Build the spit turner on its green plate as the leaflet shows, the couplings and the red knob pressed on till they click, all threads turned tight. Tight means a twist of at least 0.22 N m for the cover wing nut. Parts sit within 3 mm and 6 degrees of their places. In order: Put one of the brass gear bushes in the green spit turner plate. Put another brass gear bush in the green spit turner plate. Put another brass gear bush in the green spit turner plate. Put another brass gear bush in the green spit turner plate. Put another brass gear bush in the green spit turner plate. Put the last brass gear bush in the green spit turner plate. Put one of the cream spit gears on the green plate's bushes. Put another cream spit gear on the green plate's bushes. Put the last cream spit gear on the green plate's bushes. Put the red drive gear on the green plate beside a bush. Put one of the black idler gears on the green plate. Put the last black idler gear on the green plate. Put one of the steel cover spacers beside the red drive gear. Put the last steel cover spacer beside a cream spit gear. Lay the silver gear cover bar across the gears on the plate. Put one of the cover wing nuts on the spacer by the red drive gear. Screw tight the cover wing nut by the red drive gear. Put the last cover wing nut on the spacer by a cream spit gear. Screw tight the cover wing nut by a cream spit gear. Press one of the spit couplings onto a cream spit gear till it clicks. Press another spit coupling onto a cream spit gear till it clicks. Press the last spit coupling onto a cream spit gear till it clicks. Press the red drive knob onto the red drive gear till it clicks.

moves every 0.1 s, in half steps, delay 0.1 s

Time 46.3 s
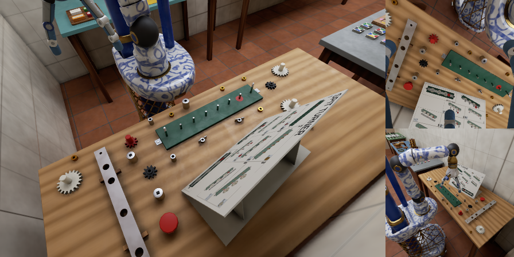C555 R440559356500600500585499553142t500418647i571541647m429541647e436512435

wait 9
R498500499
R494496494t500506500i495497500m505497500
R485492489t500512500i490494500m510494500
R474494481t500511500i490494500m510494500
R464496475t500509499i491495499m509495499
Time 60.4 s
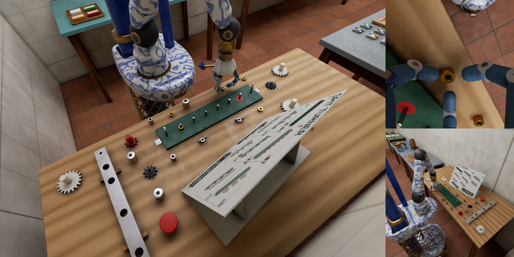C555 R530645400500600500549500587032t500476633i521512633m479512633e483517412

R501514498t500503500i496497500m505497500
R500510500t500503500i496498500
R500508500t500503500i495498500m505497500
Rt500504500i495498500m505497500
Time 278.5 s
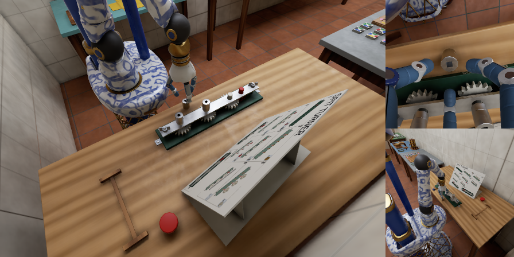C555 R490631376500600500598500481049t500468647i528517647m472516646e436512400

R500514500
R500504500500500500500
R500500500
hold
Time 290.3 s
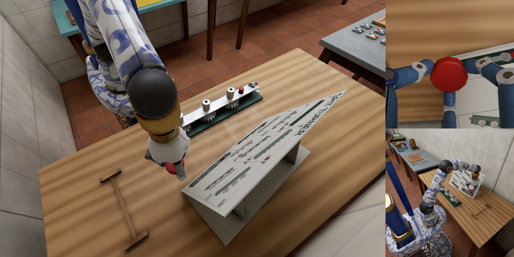C555 R486614301500600499600500493045t500468646i526514646m474515646e449525368

R548490617
R554494619
R558498616502498501500
R562498612
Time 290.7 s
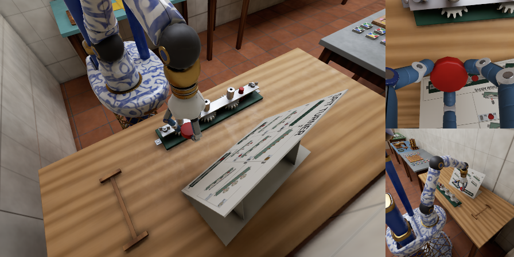C555 R497611326500600499600500493045t500468646i526514646m474515646e447518383

R568498606
R574500605
R579500603e530506529
R579500599
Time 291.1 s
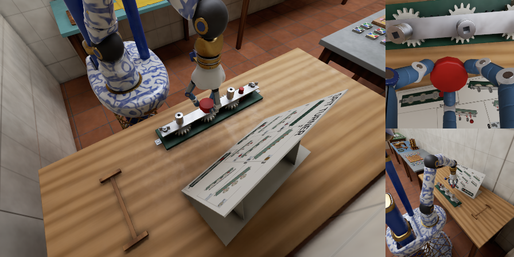C555 R512611349499600499600500494045t500468646i526514646m474515646e449517390

R586502596
R589502590
R587506582
R582512575
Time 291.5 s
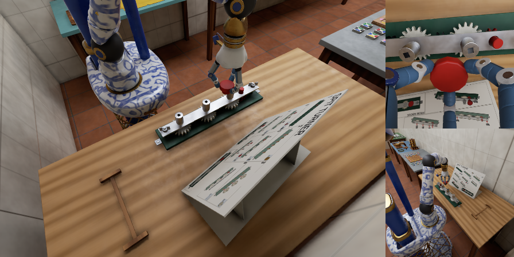C555 R530611370499600499600501494045t500468646i526514646m474515646e459520394

R566524554
R546534536
R523534516
R507528504
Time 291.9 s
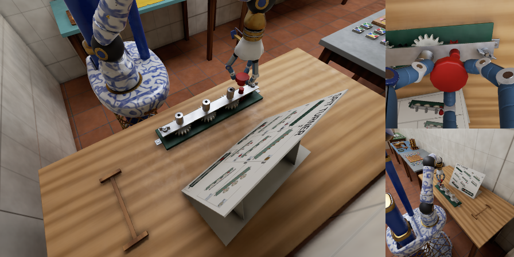C555 R545616382499600499600501494045t500468646i526514646m474515646e470527396

R500514500
R498504499
hold
hold
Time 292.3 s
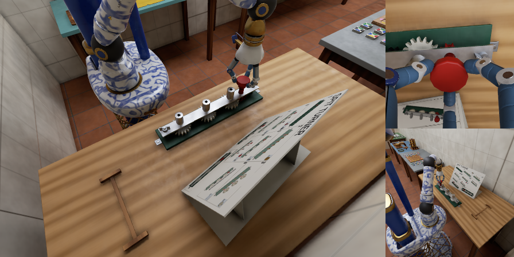C555 R546620383500600500600500494045t500468646i526514646m474515646e472528396

Rt500511496i485493494m514493495
R500502500t500519492i476487488m524487489
R501504498502500501500t500525489i469483482m531483483
R501508498
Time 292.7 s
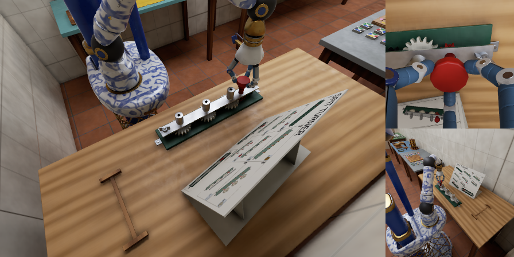C555 R546621383500600500600500494044t500469645i525515646m474515646e472528396

R501510498i469482482
R500510500
R500510500
R500510500
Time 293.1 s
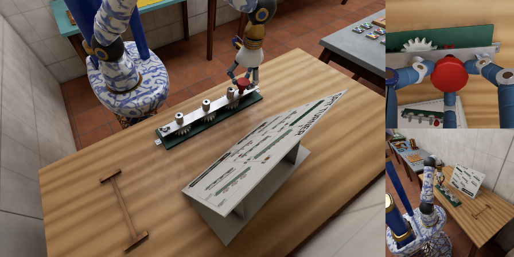C555 R546623382499600501600501494044t500470645i525514646m474515646e473529396

R499510502
R499510502
R500510500
R500510500
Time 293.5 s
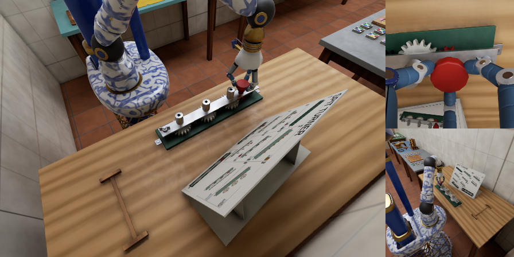C555 R546625383499600500600501494044t500470645i525514646m474515646e474529396

R498510499
R498510499
R500514500
R500518500
R500522500
